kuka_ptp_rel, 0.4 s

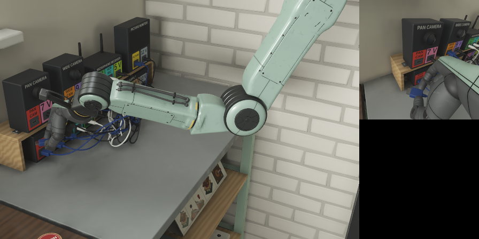R joints -32 20 86 -34 -75 91, 690 265 114, 36 32 -88, 65 -76 -1, 6, tips 22 38 129, 24 73 132, 8 54 75, -13 51 67. Torso joints 723. Base. Camera -47 1004 707, 39 -80 -46, -90 -44 2

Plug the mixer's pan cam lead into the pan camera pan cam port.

PTP_REL {A1 -1.43, A2 6.05, A3 -8.44, A4 -7.08, A5 -10.16, A6 15.10}
GRIP(0.0)
